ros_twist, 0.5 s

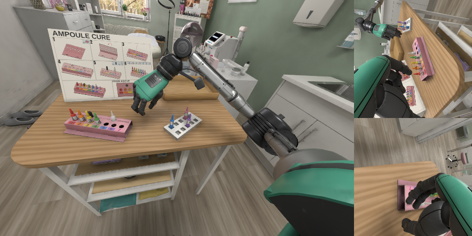R 535 -150 928, 36 6 -93, -33 94 -7, 24, tips 15 27 125, 24 66 125, 6 66 126, -10 41 66, -21 39 59. L 540 314 1008, 59 -21 -78, 32 95 -1, 61, tips 15 5 124, 15 -99 126, 6 -44 74, -10 -40 66, -21 -39 60. Base. Head -30 28. Camera 189 -45 1198, 62 -44 -65, -48 -87 12

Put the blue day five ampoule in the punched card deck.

right_twist: {linear: {x: -0.069, y: -0.157, z: -0.012}, angular: {x: -0.05, y: 0.02, z: -0.40}}
right_gripper: {position: 0.024}
right_thumb: {thumb_x: 0.000, thumb_y: 0.000, thumb_z: 0.000}
right_index: {index_x: 0.000, index_y: 0.000, index_z: 0.000}
right_middle: {middle_x: 0.000, middle_y: 0.000, middle_z: 0.000}
right_ring: {ring_x: 0.000, ring_y: 0.000, ring_z: 0.000}
right_little: {little_x: 0.000, little_y: 0.000, little_z: 0.000}
left_twist: {linear: {x: 0.000, y: 0.000, z: 0.000}, angular: {x: 0.00, y: 0.00, z: 0.00}}
left_gripper: {position: 0.061}
left_thumb: {thumb_x: 0.000, thumb_y: 0.000, thumb_z: 0.000}
left_index: {index_x: 0.000, index_y: 0.000, index_z: 0.000}
left_middle: {middle_x: 0.000, middle_y: 0.000, middle_z: 0.000}
left_ring: {ring_x: 0.000, ring_y: 0.000, ring_z: 0.000}
left_little: {little_x: 0.000, little_y: 0.000, little_z: 0.000}
cmd_vel: {linear: {x: 0.000, y: 0.000}, angular: {z: 0.000}}
head: {pan: 0.00, tilt: 0.00}
